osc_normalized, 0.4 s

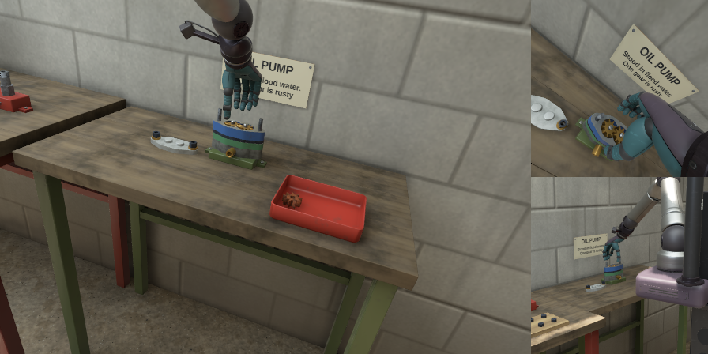R 576 -342 131, 0 0 -100, 99 -10 0, 70, tips 15 4 124, 21 89 125, 4 89 126, -13 90 122, -27 89 109. Base. Camera -213 -498 389, 88 6 -47, 14 -98 14

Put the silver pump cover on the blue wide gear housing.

[-0.009, 0.573, -0.020, -0.004, 0.009, -0.070, -0.47, 0.000, 0.000, 0.000, 0.000, 0.000, 0.000, 0.000, 0.000, 0.000, 0.000, 0.000, 0.000, 0.000, 0.000, 0.000, 0.000, 0.000, 0.000]
